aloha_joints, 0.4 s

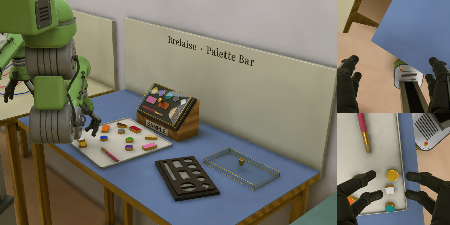R joints -19 -20 75 56 122 145 5, 458 -70 54, -1 0 -100, -72 69 1, 51, tips 18 -39 141, 18 28 131, -18 28 131, -18 -28 131. L joints 5 11 68 29 53 -139 138, 587 244 107, 0 0 -100, 0 -100 0, 126, tips 18 74 147, 18 -74 147, -18 -74 147, -18 74 147. Torso joints 752. Base. Camera -905 -784 772, 89 25 -38, 27 -96 1
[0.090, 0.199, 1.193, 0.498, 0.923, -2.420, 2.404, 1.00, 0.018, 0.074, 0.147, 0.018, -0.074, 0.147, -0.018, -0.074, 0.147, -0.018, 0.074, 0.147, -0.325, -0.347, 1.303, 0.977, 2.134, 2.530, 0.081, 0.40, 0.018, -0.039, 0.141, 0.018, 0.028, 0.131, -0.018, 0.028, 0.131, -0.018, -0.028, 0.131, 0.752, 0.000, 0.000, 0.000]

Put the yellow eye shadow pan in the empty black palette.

[0.091, 0.200, 1.192, 0.497, 0.924, -2.420, 2.404, 1.00, 0.018, 0.074, 0.147, 0.018, -0.074, 0.147, -0.018, -0.074, 0.147, -0.018, 0.074, 0.147, -0.329, -0.332, 1.276, 0.985, 2.154, 2.503, 0.084, 0.22, 0.018, -0.025, 0.131, 0.018, 0.018, 0.131, -0.018, 0.018, 0.131, -0.018, -0.018, 0.131, 0.752, 0.000, 0.000, 0.000]
